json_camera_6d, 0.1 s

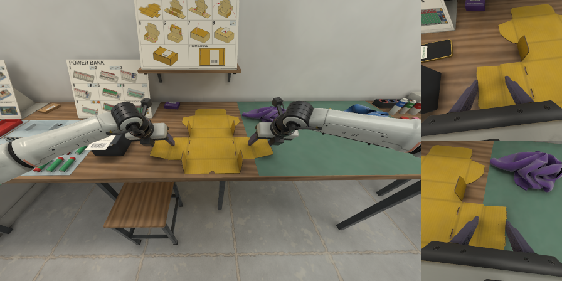R 218 10 622, -5 29 96, 100 4 4, 77. L -211 13 620, 4 29 96, 100 -5 -2, 77. Base. Head 0 43. Camera 456, 0 -73 -68
{"right": {"position": [0.218, 0.010, 0.622], "rotation": [0.024, -0.956, 0.293, 0.998, 0.037, 0.041], "gripper": 0.077}, "left": {"position": [-0.211, 0.013, 0.620], "rotation": [-0.043, -0.955, 0.293, 0.998, -0.052, -0.022], "gripper": 0.077}, "base": [0.000, 0.000, 0.000], "head": [-0.001, 0.750]}

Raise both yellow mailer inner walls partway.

{"right": {"position": [0.207, -0.006, 0.608], "rotation": [0.024, -0.956, 0.292, 0.998, 0.042, 0.056], "gripper": 0.076}, "left": {"position": [-0.200, -0.003, 0.605], "rotation": [-0.042, -0.956, 0.292, 0.998, -0.055, -0.036], "gripper": 0.076}, "base": [0.000, 0.000, 0.000], "head": [-0.001, 0.750]}
